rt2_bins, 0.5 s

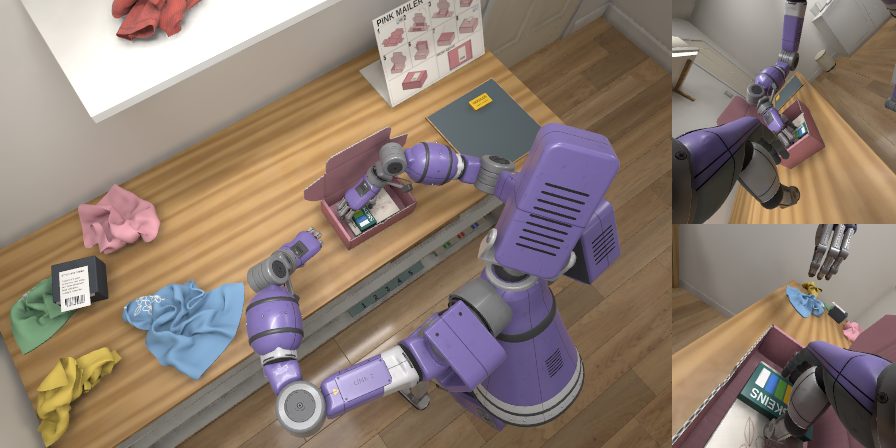R 497 22 862, 0 0 -100, 13 99 0, 67, tips 15 6 125, 21 87 126, 4 88 126, -12 88 122. L 455 251 997, 27 -14 -95, -5 99 -16, 41, tips 15 -19 124, 21 -75 126, 4 -75 125, -13 -76 121. Base. Camera 75 492 2212, 30 -27 -92, -64 -77 2

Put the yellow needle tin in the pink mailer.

0 122 105 177 128 128 111 77 128 128 128 128 128 128 128 128 128 128 128 128 128 128 128 128 128 128 146 128 128 128 128 128 128 128 128 128 128 128 128 128 128 128
